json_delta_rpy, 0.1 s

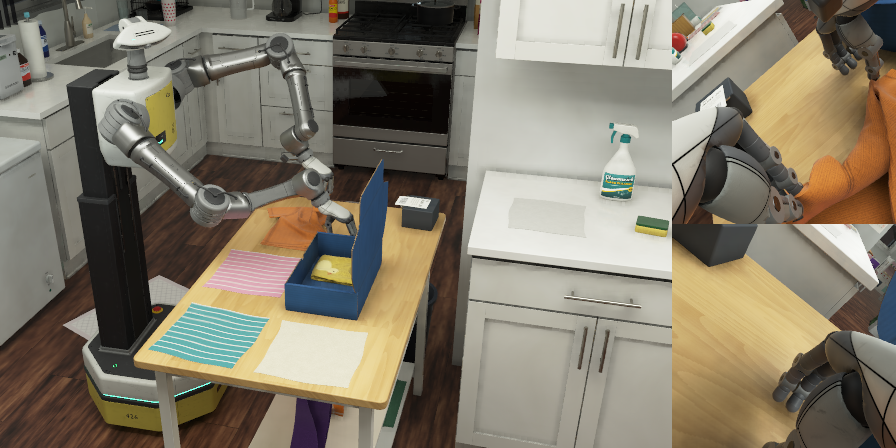R 763 -84 31, 0 -1 -100, 100 -4 0, 38, tips 14 24 134, 25 78 135, 6 77 136, -11 78 132. L 647 110 82, 0 0 -100, -98 19 0, 0, tips 17 -40 136, 26 -54 136, 8 -54 137, -11 -51 131. Base. Camera 1223 -2333 1245, -19 87 -45, 98 21 0

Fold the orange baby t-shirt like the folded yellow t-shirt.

{"left": {"position": {"x": 7.3, "y": 1.4, "z": 3.9}, "rotation": {"roll": 0.0, "pitch": 0.0, "yaw": 0.7}}}
